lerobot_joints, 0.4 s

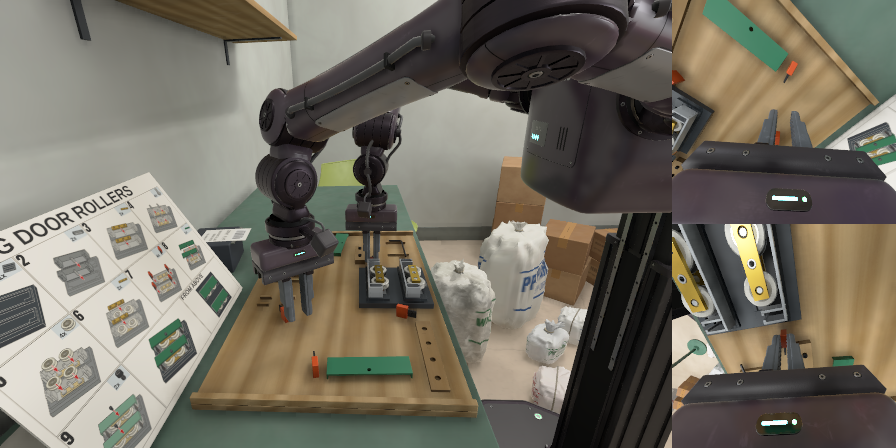R joints 106 25 -122 106 -62 7 -95, 436 -95 859, -1 0 -100, 100 -9 -1, 8. L joints 105 28 -119 81 -70 16 88, 559 175 903, 0 0 -100, 82 57 0, 18. Torso joints 709. Base. Camera 459 624 1221, 7 -93 -36, -100 -7 -4
{"right_j1.pos": 105.5, "right_j2.pos": 24.6, "right_j3.pos": -121.9, "right_j4.pos": 106.3, "right_j5.pos": -62.0, "right_j6.pos": 6.9, "right_j7.pos": -95.2, "right_grip.pos": 7, "left_j1.pos": 105.1, "left_j2.pos": 27.5, "left_j3.pos": -118.9, "left_j4.pos": 80.8, "left_j5.pos": -70.3, "left_j6.pos": 16.5, "left_j7.pos": 87.8, "left_grip.pos": 17, "t1.pos": 709.3, "forward.pos": 0.0, "left.pos": 0.0, "turn_left.pos": 0.0}

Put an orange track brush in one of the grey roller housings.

{"right_j1.pos": 110.0, "right_j2.pos": 25.6, "right_j3.pos": -119.9, "right_j4.pos": 108.9, "right_j5.pos": -64.7, "right_j6.pos": 10.1, "right_j7.pos": -90.2, "right_grip.pos": 0, "left_j1.pos": 106.1, "left_j2.pos": 27.1, "left_j3.pos": -120.6, "left_j4.pos": 81.2, "left_j5.pos": -69.0, "left_j6.pos": 17.4, "left_j7.pos": 88.5, "left_grip.pos": 17, "t1.pos": 709.7, "forward.pos": 0.0, "left.pos": 0.0, "turn_left.pos": 0.0}
